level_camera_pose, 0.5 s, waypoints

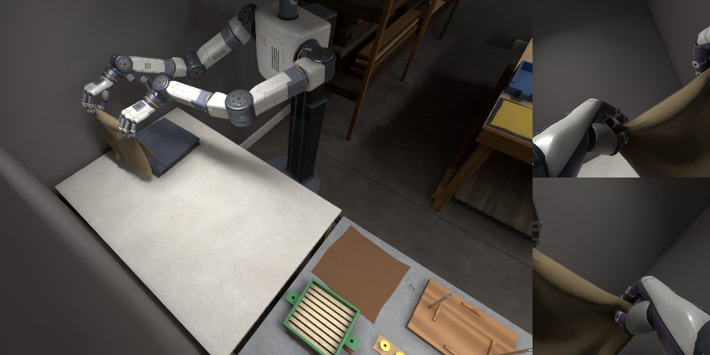R -705 769 936, -30 88 -36, -56 -47 -68, 2, tips 16 43 122, 18 61 125, 3 60 126, -12 54 121, -28 55 110. L -540 769 814, -43 87 -25, 55 48 68, 0, tips 19 -44 123, 29 -59 126, 3 -57 126, -12 -53 120, -28 -53 109. Base. Camera 1061, -1 80 61, 100 2 0
R324692484470588464444453432002t500500500i500500500m500500500r500500500l500500500 L365692453457587475555548568000t500500500i500500500m500500500r500500500l500500500 B500500500

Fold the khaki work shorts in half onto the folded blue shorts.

R320695479470588464444453432000t504530484i502479492m501487494r500500501 L361695448457587475556548568000t501469482i491522491m501511494r499500500
